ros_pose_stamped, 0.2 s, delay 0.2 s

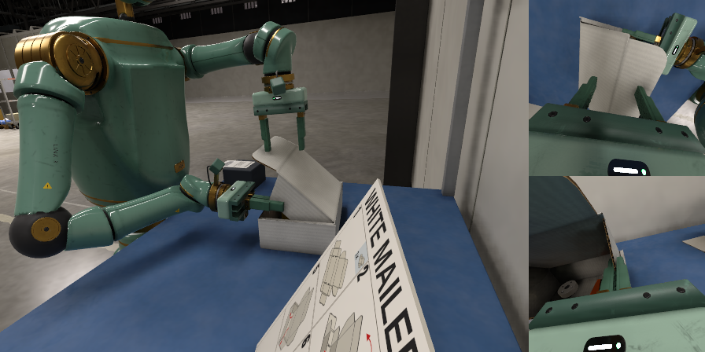R 471 -181 106, 99 -11 -6, -11 -99 -2, 2. L 476 -103 219, 5 0 -100, -99 9 -5, 68. Base. Camera 576 -761 377, -21 92 -33, 98 20 -6
right_pose: {position: {x: 0.4710, y: -0.1811, z: 0.1059}, orientation: {x: 0.728, y: -0.046, z: 0.683, w: 0.031}}
right_gripper: {position: 0.0020}
left_pose: {position: {x: 0.4763, y: -0.1034, z: 0.2187}, orientation: {x: -0.676, y: 0.737, z: -0.017, w: 0.018}}
left_gripper: {position: 0.0678}
base: {forward: 0.0000, left: 0.0000, turn_left: 0.000}

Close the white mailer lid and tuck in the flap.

right_pose: {position: {x: 0.4720, y: -0.1819, z: 0.1056}, orientation: {x: 0.733, y: -0.048, z: 0.678, w: 0.032}}
right_gripper: {position: 0.0000}
left_pose: {position: {x: 0.4704, y: -0.1028, z: 0.1767}, orientation: {x: -0.676, y: 0.736, z: -0.018, w: 0.018}}
left_gripper: {position: 0.0680}
base: {forward: 0.0000, left: -0.0001, turn_left: 0.000}
